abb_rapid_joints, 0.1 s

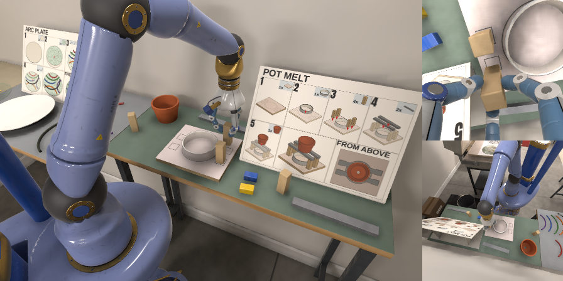R joints -2 23 18 102 -8 57 -57, 481 143 106, 0 -1 -100, 18 98 -1, 25, tips 0 -22 146, 18 10 146, -17 10 145. Torso joints 507. Base. Camera 131 -397 606, 36 67 -65, 87 -49 -3
MoveAbsJ [-2.0,23.4,18.0,101.6,-7.8,56.9,-57.0], vmax, fine, tool0;
g_MoveTo 25.4;
Set_thumb [0.0,-21.6,146.2];
Set_index [17.9,9.9,145.7];
Set_middle [-17.4,10.0,145.5];
Set_torso [507.5];
Set_base [0.0,0.0,0.0];

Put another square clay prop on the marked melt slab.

MoveAbsJ [-2.1,24.1,18.0,102.7,-8.0,55.1,-56.7], vmax, fine, tool0;
g_MoveTo 10.5;
Set_thumb [0.0,-14.2,143.4];
Set_index [10.8,3.4,141.7];
Set_middle [-11.3,5.1,142.5];
Set_base [0.0,0.1,0.0];
